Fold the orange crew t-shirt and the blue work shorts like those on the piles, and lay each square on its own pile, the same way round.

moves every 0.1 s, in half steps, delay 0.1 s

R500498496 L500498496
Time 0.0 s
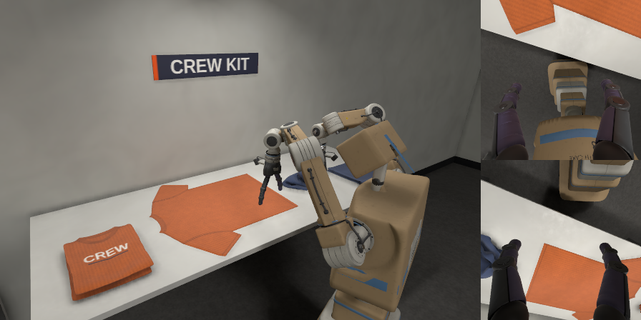C521 R588649567500600500439500421126t500426646i500574647e644575574 L530642517500600500561500579126t500575646i500426647e550578462

B502502497
B508506491
B517511482
B526517473
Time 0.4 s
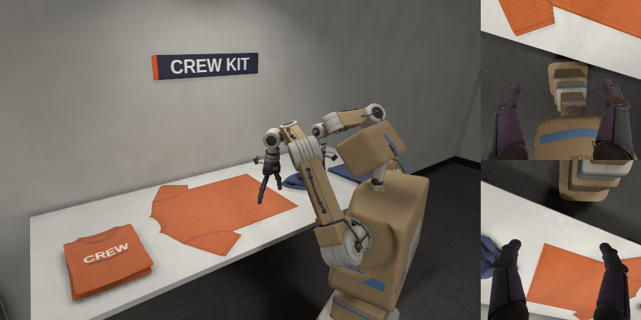C521 R588649568500600500438500422126t500426646i500574647e643575573 L529642519500600500562500578126t500575646i500426647e548578463

B533522465
B538525459
B544529454
R502496498 B547530451
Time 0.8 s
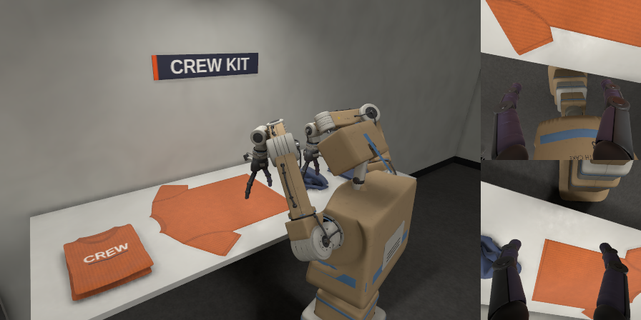C521 R581649572500600500430500429126t500426646i500574647e638575572 L518642530500600500570500571126t500575646i500426647e533578471

B545529453
B545529453
B540526458
B535523463
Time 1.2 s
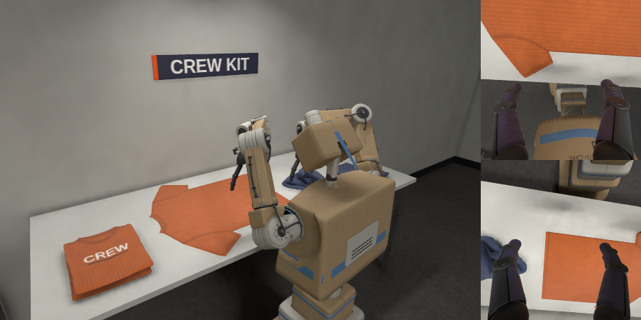C521 R573649580500600500421500439126t500426646i500574647e630575572 L504643545500600500579500562126t500575646i500426647e512578485

B527519470
B519513479
B510507489
hold
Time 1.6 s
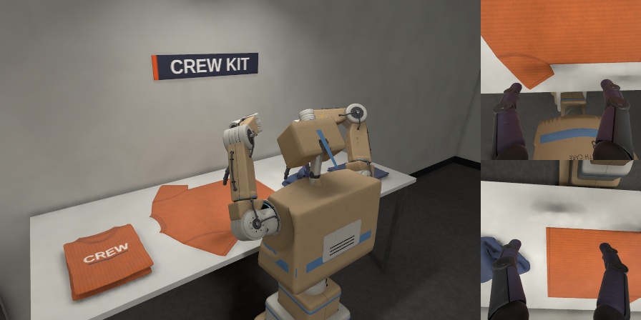C521 R569649584500600500417500445126t500426646i500574647e625575571 L498642555500600500583500555126t500575646i500426647e499577495

hold
hold
hold
hold
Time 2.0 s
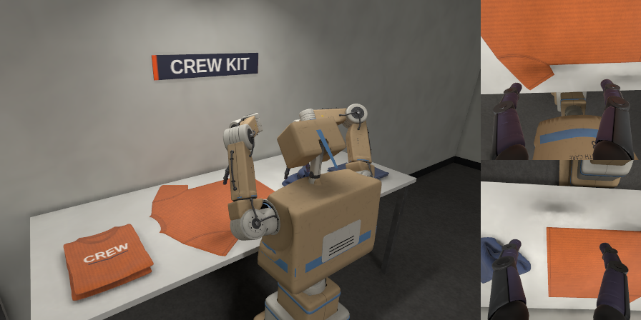C521 R569649584500600500416500445126t500426646i500574647e624575571 L498642555500600500583500555126t500575646i500426647e498578496

hold
hold
R500496496 L500496496
R500486496e494504517 L500486496e502486496
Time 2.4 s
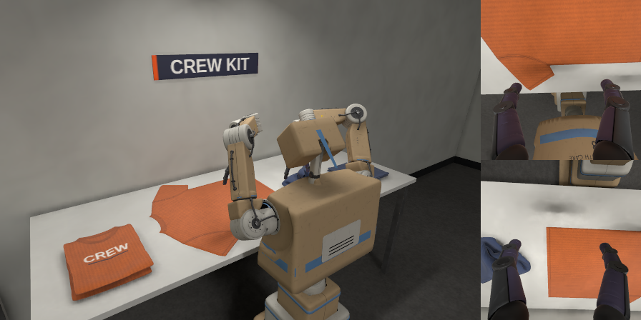C521 R569649584500600500417500445126t500426646i500574647e624575571 L498642555500600500583500555126t500575646i500426647e499578496

R500470496e490500531 L498470496e503466488
R500454496e489484525 L498454496e506450485
R498444498e489464507 L500444496e510448487
R498444496e490454497 L500444496e509450491
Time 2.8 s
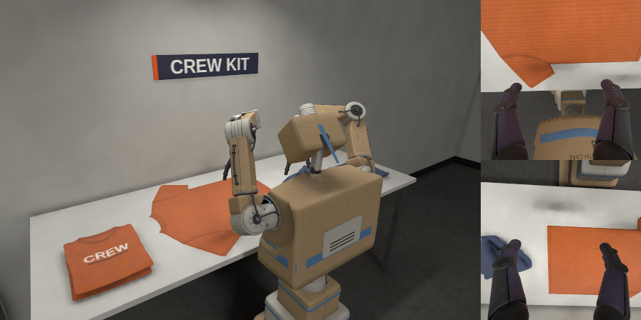C521 R569642584500600500417500445126t500426646i500574647e623574575 L498636555500600499583501555126t500575646i500426647e500571494

R498446496e493452495 L498446496e505450493
R500456498e496458500 L498456496e500456496
R500456498e496458500 L498458498e500456498
R500464498e498462504 L500466498e496456498
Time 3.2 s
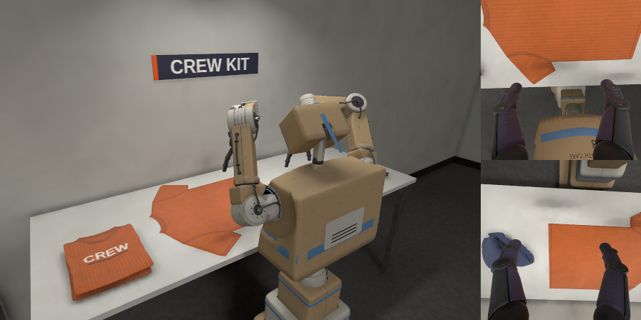C521 R569632584500600500417500445126t500426646i500574647e623565574 L498626555500600499583501555126t500575646i500426647e501561492

Re497476506 L500482496e494470499
L498494496e496488502
hold
hold
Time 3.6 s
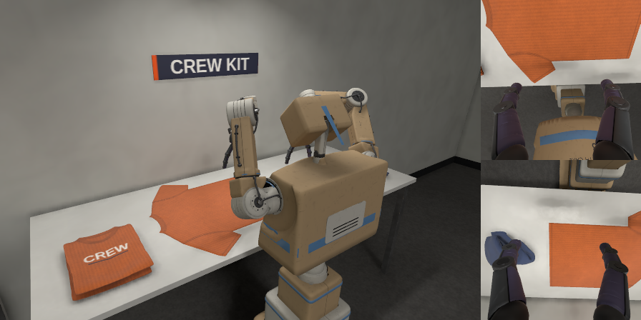C521 R569629584500600500417500445126t500426646i500574647e623559575 L498623555500600499583501555126t500575646i500426647e501554491

R498494496
hold
R500500498500494500500 L487500488502494502500
R500506502500488500500 L471504476502488502500
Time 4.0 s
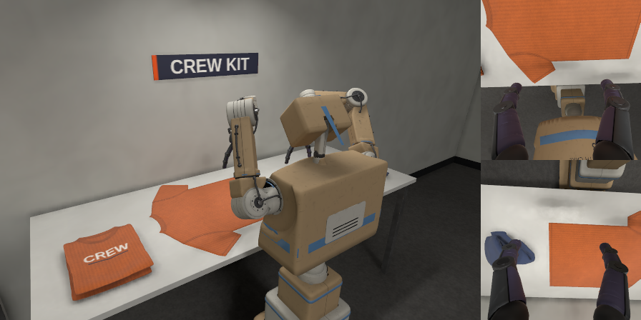C521 R569629584500600500417500445126t500426646i500574647e623559575 L498623555500600500583500555126t500575646i500426647e501554491

R500512504500480500500e500496496 L450510462504480504500e456494481
R500516504500472500500e501492490 L435514452505472507500e438498477
R501518506502468500500e501492490 L428516447505468509500e429502473
R501518506502468500500e500498498 L426518447505468511500e431506474
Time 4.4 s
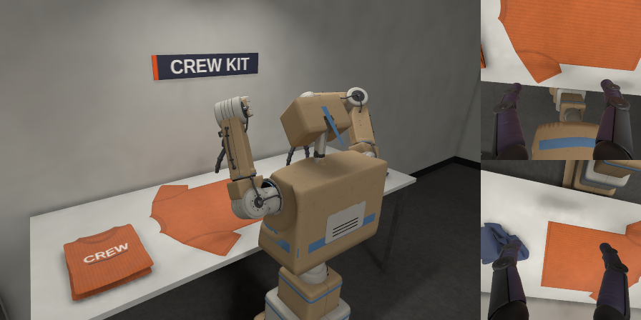C521 R569632585500600499427500432126t500426646i500574647e623559574 L487625548496600502573501568126t500575646i500426647e492553486

R501518508500468500500e498502504 L428518447505468511500e435506470
R501518508500468500500 L428518447503470508500
R503518508500468500500 L426516447503468508500
R501518506500468500500 L428516447505468511500
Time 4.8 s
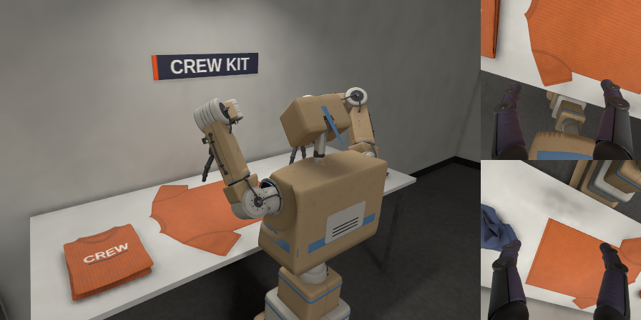C521 R569637588500600500444500417126t500426646i500574647e623559574 L472630538490599504557502582126t500575646i500426647e478553479

R503520506500468500500 L428516447505468511500
R503520508502468502500 L428518447505468509500
R501520508502468502500 L428518447505468509500
R501518508500468500500 L428518447505468511500
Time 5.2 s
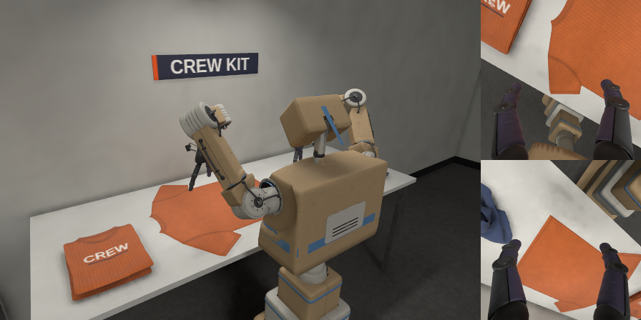C521 R570641590500600500464500407126t500426646i500574647e623561576 L457634528483598505536502593126t500575646i500426647e469555470

R501518508500468500500 L429516449505470511500
R503518508500470500500 L429516449505470509500
R503520508502470500500 L429516449505468509500e475514471
R503520508502468500500 L427516449505468509500
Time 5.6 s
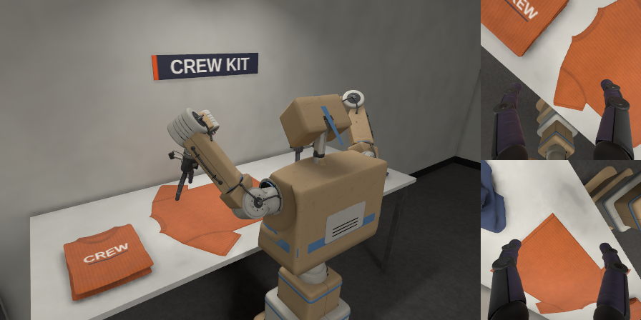C521 R570646592500600500486500401126t500426646i500574647e623562578 L441638517476597504515500599126t500575646i500426647e461558462

R503520508500468500500 L429516449505468511500e469524476
R503518508500468500500 L429516449505468511500e463532475
R503518508500468500500e496518516 L429518451505470511500e468530478
R503520508500468500500e498524520 L427518449505468511500
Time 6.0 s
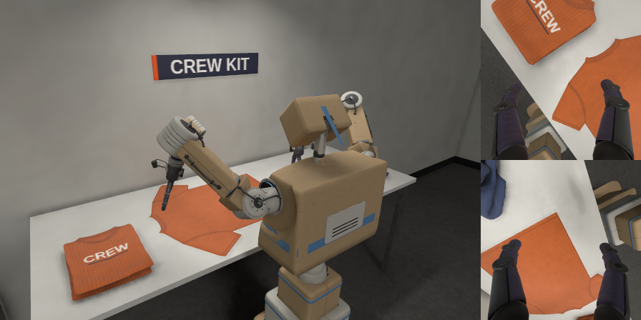C521 R570650594500600500509500400126t500426646i500574647e622564580 L426641507470595501492496600126t500575646i500426647e455562455

R503520508500470502500e498522518 L429516449505468511500
R503518508502468502500 L429516449505468509500
R503518508502468500500 L429516449505470509500
R503520508500468500500 L429516449505470511500
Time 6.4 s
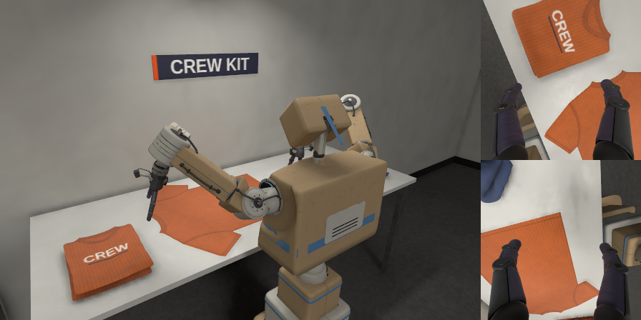C521 R570654596500600500532500405126t500426646i500574647e622568583 L411646497465593497470492595126t500575646i500426647e450568449

R503518508500472500500 L435516454503470510500
R505516509500474500500e495516511 L442514459503472508500
R505512507500478500500 L454510466503478508500
R504510504500484500500 L465506474503484506500
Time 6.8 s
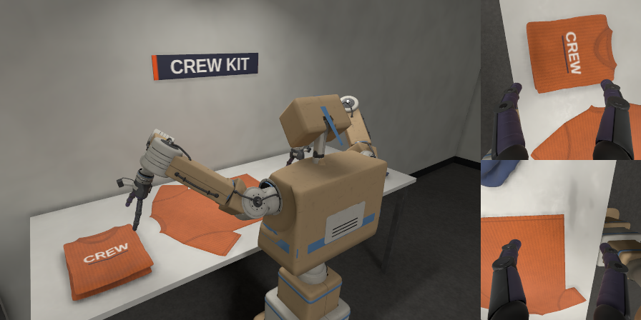C521 R570659598500600500550499413126t500426646i500574647e621570584 L397649488461592492453487587126t500575646i500426647e445575446

R504504502502490500500 L482500486
L495498493
L502496498500500502500
hold
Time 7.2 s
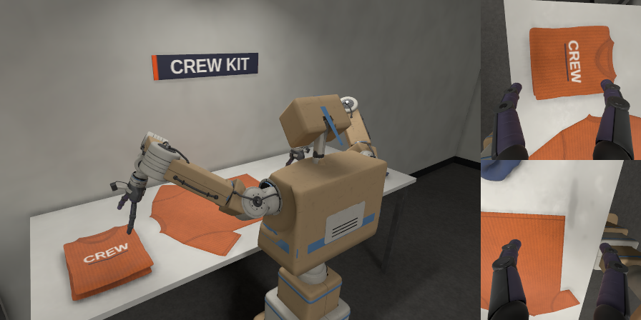C521 R570660598500600500555500417126t500426646i500574647e621571585 L393650485459591491449486585126t500575646i500426647e444577445

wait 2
L504496500
R504496496 L506494501
hold
L504494498
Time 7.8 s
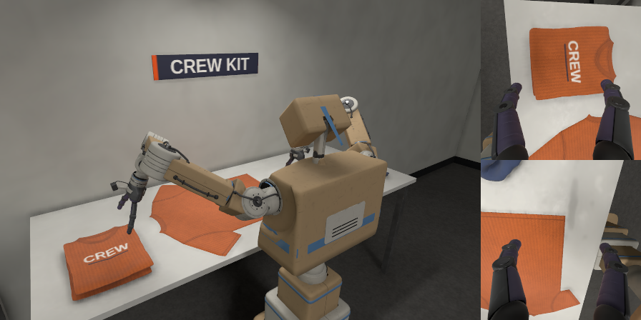C521 R570660598500600500555500416126t500426646i500574647e621571585 L393650485459591491449485584126t500575646i500426647e444577445

hold
hold
R502502500t500507500i500493500 L518500502500500498500t500493500i500507500
R502506500t500512500i500488500e497514510 L533502508500500496500t500488500i500512500
R502510502t500511500i500489500e498520514 L551506512501500494500t500489500i500512500
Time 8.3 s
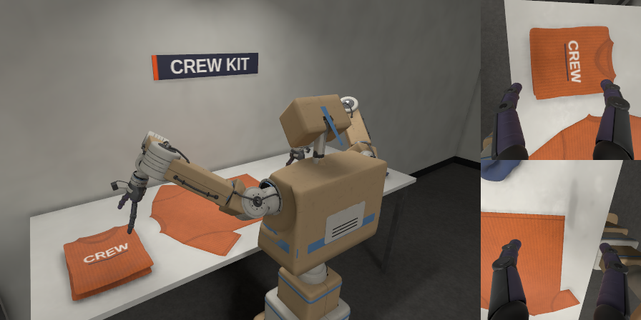C521 R570660598500600500555500416126t500427646i500572647e621571585 L394650486460591491448486584126t500573646i500427647e444577445

R504514502t500509499i500490499e498520514 L561508515501500492500t500491500i500511500
R504516502t500507500i500489500 L567512516503500492500t500493500i500511500
R504518500t500506500i500489500 L567514516503498490500i500511500
R502518500t500506500i500488500 L565516514501498490500t500495500i500511500
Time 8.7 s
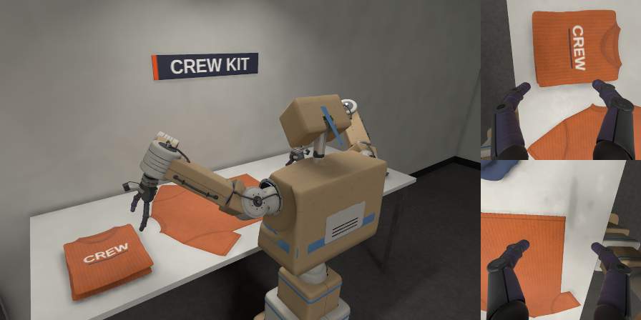C521 R570663599500600500555500416100t500441646i500557647e621574587 L406652489463593492448487584100t500559646i500443647e444576445

R502518502500500502500t500506500i500489500 L565518516501500490500t500494500i500511500
R502518502t500507500i500489500 L567520516503500490500t500492500i500511500
R502518502t500508500i500488500 L567520514503500490500t500492500i500511500e502496514
R502520500t500508500i500488500 L565520514501500490500t500492500i500512500
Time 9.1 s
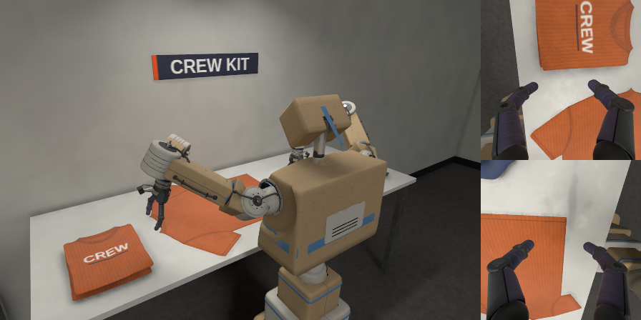C521 R570667599500600500555500416079t500448646i500544647e621577589 L419657492469595493447489584080t500552646i500456647e444577447

R502520500t500508500i500488500 L563522513501500490500t500492500i500512500
R502520502t500508500i500489500 L563524515503500488500t500492500i500511500
R502520502t500508500i500495500 L563524513503500488500t500492500i500506500
R502520500t500511500i500496500 L561524513503500490500t500489500i500505500
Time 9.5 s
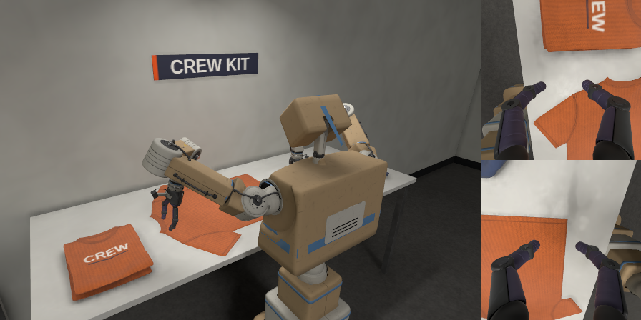C521 R570671600500600500555500416056t500458646i500531647e620579590 L432662495475597494446491584057t500542646i500469647e444577450

R502522500t500512500 L561526513501500490500t500488500
R502522502t500503499i500492498e495526511 L561528513501500490500t500497499i500507498
R502522502t500510497i500480494e496530514 L561528513503500490500t500489497i500518494
R502524500t500503499i500496499 L561528513503500490500t500497500i500499500
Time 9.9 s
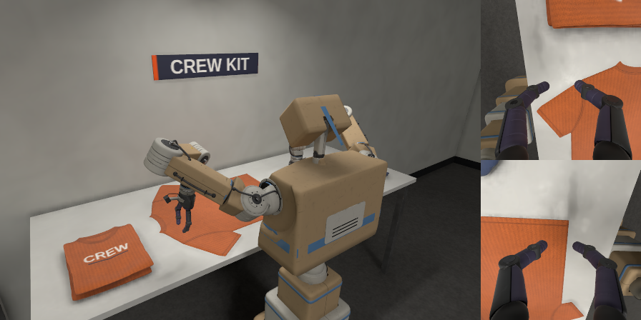C521 R570676600500600500555500417039t500470646i500526647e619583592 L444668498481598495445494584040t500530646i500474647e443578455

R502524500t500511499i500492498 L561528513503500490500
R502524500t500499502i500511503 L559530513503500490500i500490503
R502524500 L557532513503500490500e504510539
R502526500 L557536511501500492500
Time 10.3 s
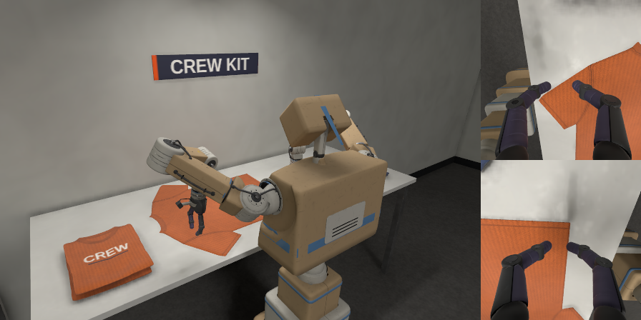C521 R570681601500600500555500416023t500478645i500517644e619587594 L456674501487599497445495583036t500527646i500475646e443580461

R502524502 L555536511501500492500
R500526502 L555538511503500492500e497538542
R500526500 L553538510503500492500e493546539
R500526498 L549540510503500492500e501542542
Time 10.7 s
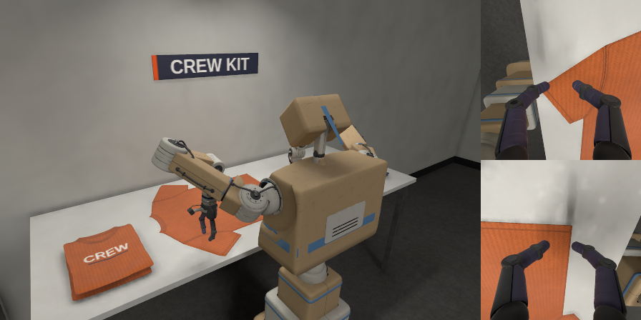C521 R570687602500600500555500416036t500473646i500526646e618591595 L468682504492600498445498583037t500527646i500474647e444584471

R502526500 L551542510503500492500
R502524500e497530508 L545540507503500492500
R502522500e499532508 L543536507
R500516500 L534528506502500496500
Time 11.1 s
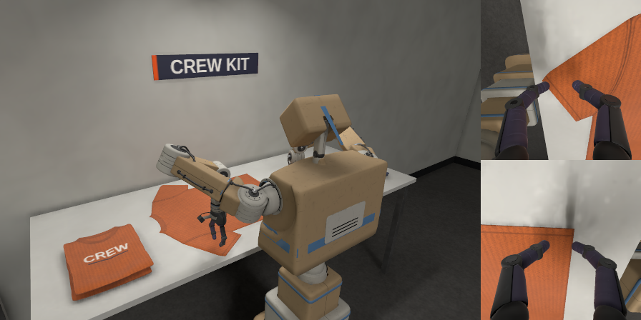C521 R570693602500600500555500416036t500473646i500526646e617595596 L478691506497600499445499583037t500527646i500474647e445591480

R500510500 L524518505502500496500
R500504498 L512508501
L504502498
hold
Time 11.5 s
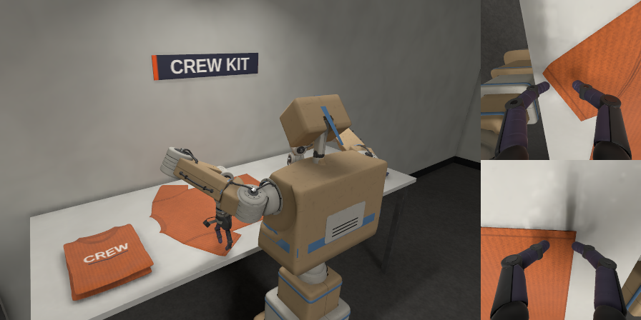C521 R570696602500600500555500416036t500473646i500526646e617598597 L483696508500600500445500583037t500527646i500474647e446595484

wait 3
R500498498 L498498496
hold
L498498498
hold
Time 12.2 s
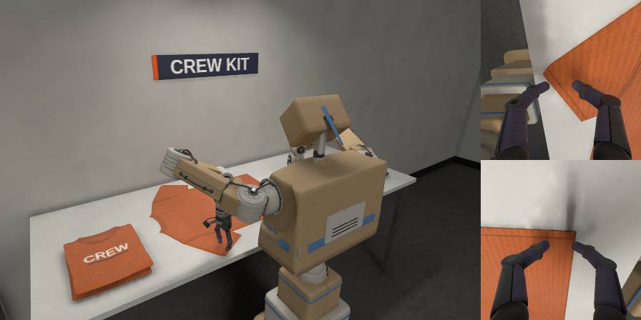C521 R570696602500600500555500416036t500473646i500526646e617598597 L482696508500600500445500583037t500527646i500474647e446595484

hold
hold
R500506498 L500506498
R500514500 L498516498
R498520502 L498520498
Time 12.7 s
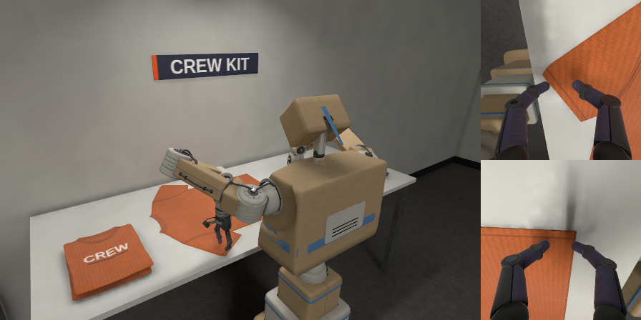C521 R570697602499600500555500416036t500473646i500526646e616599597 L482697508500600500445500583037t500527646i500474647e446596484

R498518502500502500500 L498518498500502500500
R500510500 L500510498
R502502498500500500500 L500504498
hold
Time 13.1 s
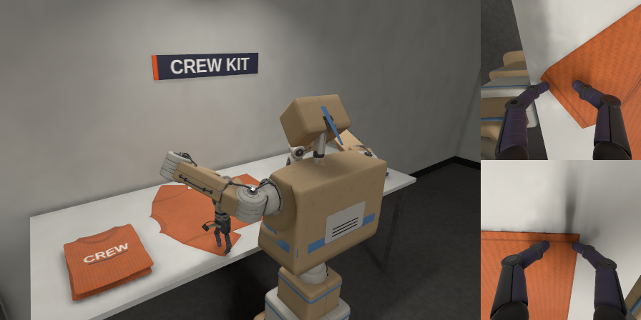C521 R569701603500600500554500416036t500473646i500526646e615601597 L482701508500600500446500584037t500527646i500474647e445599485

hold
R500498498
R500500498
R500502498 L502500498
R500502498 L502502498
Rt500499499
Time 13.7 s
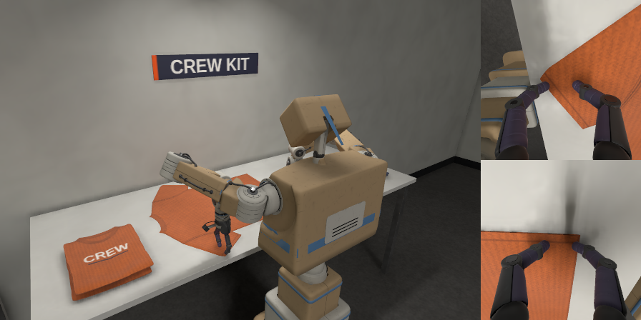C521 R569701603500600500554500416036t500474646i500526646e615601597 L482701508500600500446500584037t500527646i500474647e445599485

L500500498
Ri500501500 Lt500499499
R500502498
Rt500499501 L500502498
Rt500498501i500499500
Rt500502500i500494499
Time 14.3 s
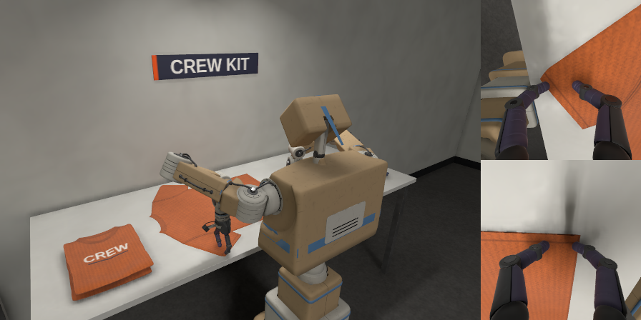C521 R569701603500600500555500416036t500473645i500526646e615602597 L482701508500600500446500584036t500527645i500474646e445599485

Rt500506499i500489498
Ri500489498 Lt500500501i500499501
R502500496i500494499
R502500496t500507499i500491498 Lt500496501i500504501
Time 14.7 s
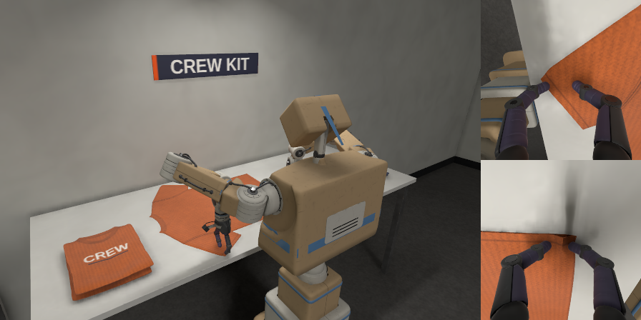C521 R569701603499600500554500416024t500477644i500518645e615602597 L482701508500600500446500584036t500527645i500474646e445600485

R502500498t500516495i500480492 L500500500t500495500
R500500500t500525489i500468482 L498502502t500495500i500505500
R500500502t500523489i500471482 L498502504t500494500i500505500
R498500504t500520491i500474485 Lt500495500i500505500
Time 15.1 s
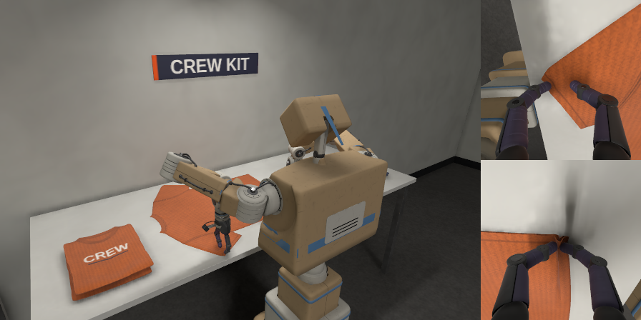C521 R569702603500600500555500416001t500488642i500505641e615602597 L481701508500600500446500584029t500523646i500477647e445599485

L498500502t500495500i500505500
R498500502t500520490 L498502502t500495500i500505500
R498500502t500521489i500472483 L498502504t500495500i500504500
R498502504t500521489 Lt500495500i500504500
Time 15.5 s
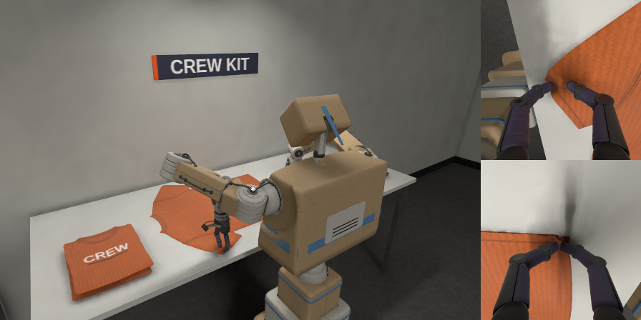C521 R568702604500600500555500416000t500489643i500506642e614602597 L481701509500600500446500584018t500517646i500482646e445599484

L498500502t500495500i500504501
R500502502 L498502502t500495500i500504501
R500502502 L498502502t500495500i500504500
R500502502 L498502502t500495500i500505500
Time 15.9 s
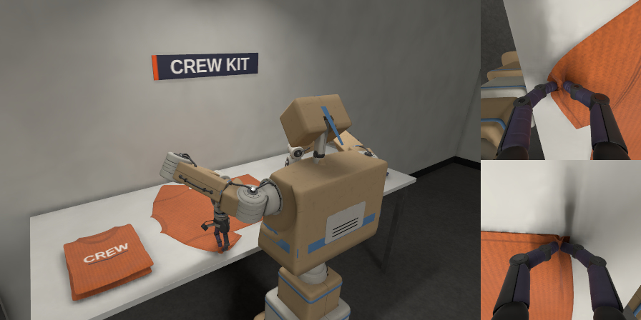C521 R568702605500600500555500416000t500489643i500506642e613602597 L480701510500600500446500584008t500511646i500487647e445599484

Ri500471482 Lt500495500i500505500
R500502500 Lt500495500
Lt500499500i500505500
L502502496t500491496i500513495
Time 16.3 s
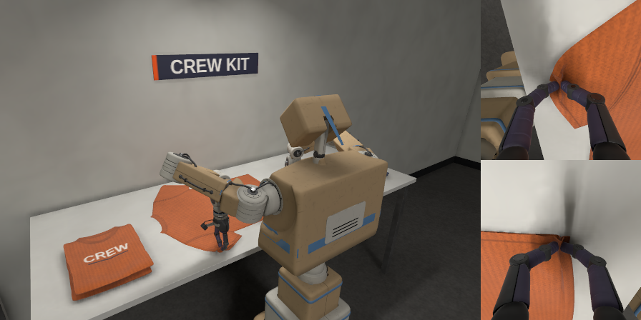C521 R567702605500600500555500416000t500490643i500506642e613602597 L480701510500600500446500584001t500507647i500490647e445599484

R502500498 Lt500480489i500528485
L500502498t500471482i500539473
Rt500521489 Lt500470481i500540472
hold
Lt500471481
hold
Rt500522488
R500500498 L500494498
R500494500 L498482502
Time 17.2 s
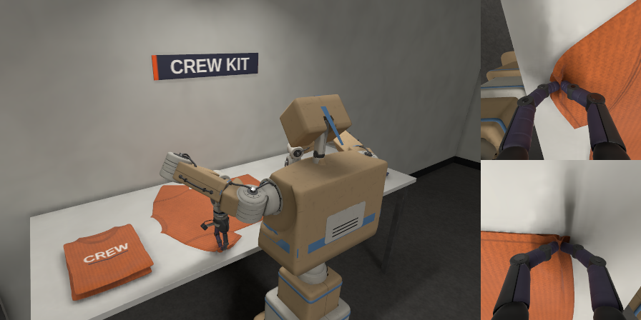C521 R568702605500600500555500416000t500490643i500506642e613602597 L480701510500600500446500584000t500507646i500491646e445599484

R500488500 L495468507
R500482502 L492454513
R500476504 L490446517500498500500
R497476506 L488444521
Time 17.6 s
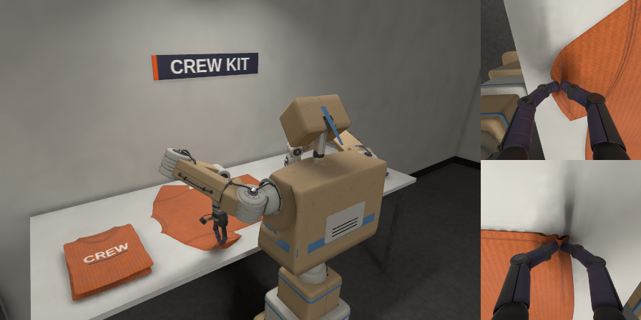C521 R567699606500600500555500416000t500489643i500506642e613601597 L478694512500600500446500584000t500507646i500491647e445595483

R497478506500500498500 L485444522
R495478505 L485446524
R495478505 L483448526
R495480507 L483452528502500502500
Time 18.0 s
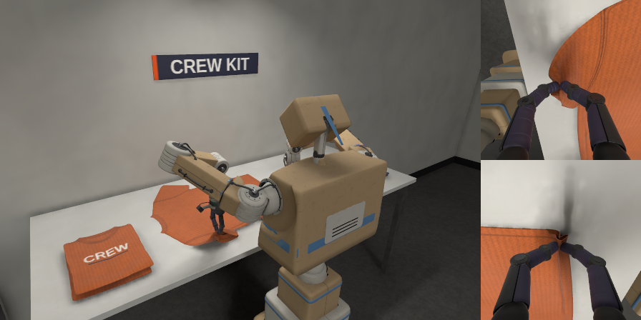C521 R566695607500600500555500416000t500489643i500506642e613599596 L475683517500600500445500583000t500507646i500491647e446588480

R495480509 L480452530504500502500e512470497
R493482509 L478454534506500503500
R493482509 L478456534504500504500
R493484511 L476460535504500504500
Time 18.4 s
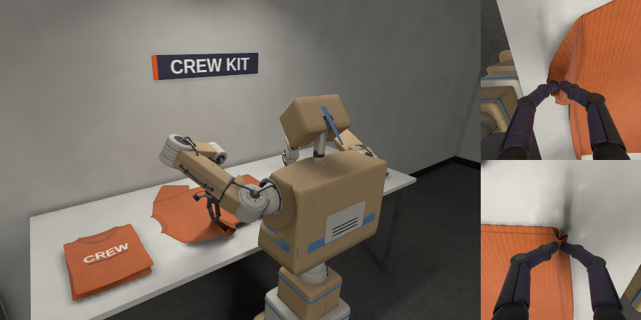C521 R565692610501600500555500416000t500489643i500506642e611597596 L471674524499600503445497583000t500507646i500491646e448582479

R493484511 L475462537504500504500
R492488513 L475464539506500503500
R490488513 L473466541507500505500
R490488513 L471470541507500505500
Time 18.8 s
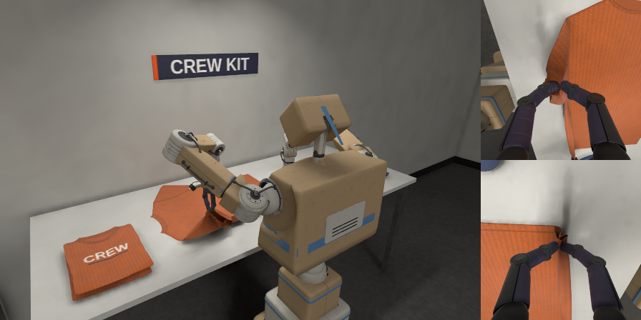C521 R563689613500600500555500416000t500489643i500506642e609596595 L465667533497600505445494583000t500507646i500491646e451579480

R492488513 L471474543507500505500
R492490515 L471476543507500505500
R490492515 L473478541507500505500
R490494513 L473480539507500505500
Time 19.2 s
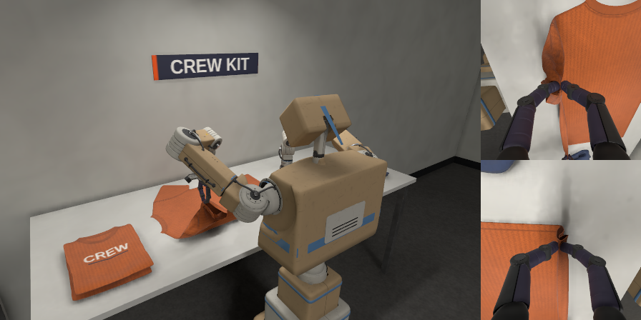C521 R561688616501600500555500416000t500489643i500506642e607595594 L459662542494599510445488583000t500507646i500491646e453578483

R493494509 L478484534507500505500
R495496507 L483490526505500505500
R498496504 L490494515
L495496505
